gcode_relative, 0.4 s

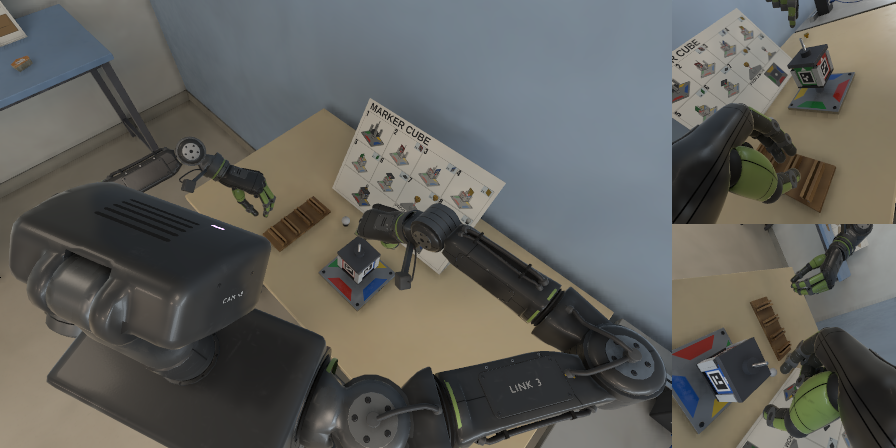R 407 -121 202, 31 0 -95, 4 100 1, 25, tips 15 19 124, 15 74 126, 6 44 72, -10 40 63, -22 39 58. L 421 198 131, -13 -26 -96, -35 91 -20, 13, tips 15 -33 124, 23 -61 126, 6 -61 125, -10 -40 66, -21 -39 60. Base. Camera -8 -198 907, 50 21 -84, 37 -93 -1

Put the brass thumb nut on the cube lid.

T1 G91 G1 X8.1 Y-89.0 Z-18.6 A0.6 B3.8 C-10.1 S25.2
T1 M100 (middle) 0.2 -0.1 1.4
T1 M100 (ring) 0.1 0.1 1.1
T1 M100 (little) 0.7 0.1 1.2
T2 G91 G1 X-0.2 Y-1.2 Z0.3 A0.0 B0.0 C0.0 S13.4
